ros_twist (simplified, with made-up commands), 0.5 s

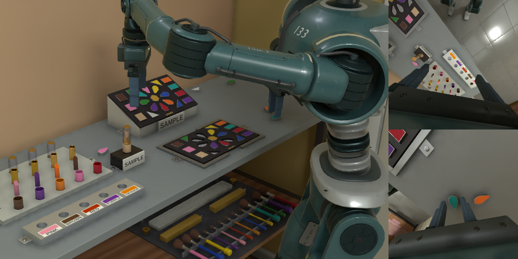R 110 -518 874, 1 0 -100, 40 -92 0, 33. L 481 17 1125, 0 0 -100, 0 100 0, 110. Base. Camera 283 1395 1672, 4 -91 -42, -100 -6 3

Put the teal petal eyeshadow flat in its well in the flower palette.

right_twist: {linear: {x: 0.004, y: 0.002, z: -0.032}, angular: {x: 0.00, y: 0.00, z: 0.01}}
right_gripper: {position: 0.030}
left_twist: {linear: {x: 0.000, y: 0.000, z: 0.000}, angular: {x: 0.00, y: 0.00, z: 0.00}}
left_gripper: {position: 0.110}
cmd_vel: {linear: {x: 0.000, y: 0.000}, angular: {z: 0.000}}
